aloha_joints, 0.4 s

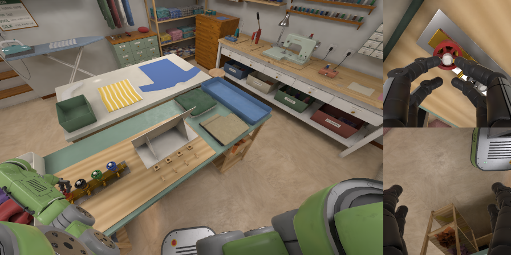R joints 85 -50 86 73 125 141 -50, 105 -496 186, 0 0 -100, 0 100 0, 126, tips 18 -74 147, 18 74 147, -18 74 147, -18 -74 147. L joints 54 11 38 55 133 131 -120, 365 594 131, 0 0 -100, 95 -32 0, 19, tips 18 18 147, 18 -17 146, -18 -14 146, -18 15 146. Torso joints 827. Base. Camera 109 -7 850, 64 -7 -76, -10 -99 0
[0.949, 0.192, 0.660, 0.961, 2.314, 2.282, -2.102, 0.15, 0.018, 0.018, 0.147, 0.018, -0.017, 0.146, -0.018, -0.014, 0.146, -0.018, 0.015, 0.146, 1.489, -0.872, 1.505, 1.274, 2.190, 2.456, -0.869, 1.00, 0.018, -0.074, 0.147, 0.018, 0.074, 0.147, -0.018, 0.074, 0.147, -0.018, -0.074, 0.147, 0.827, 0.000, 0.000, 0.000]

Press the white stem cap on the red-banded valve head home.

[0.950, 0.195, 0.665, 0.957, 2.309, 2.289, -2.107, 0.08, 0.018, 0.013, 0.146, 0.018, -0.013, 0.146, -0.018, -0.012, 0.146, -0.018, 0.013, 0.146, 1.489, -0.872, 1.505, 1.274, 2.190, 2.456, -0.869, 1.00, 0.018, -0.074, 0.147, 0.018, 0.074, 0.147, -0.018, 0.074, 0.147, -0.018, -0.074, 0.147, 0.827, 0.000, 0.000, 0.000]
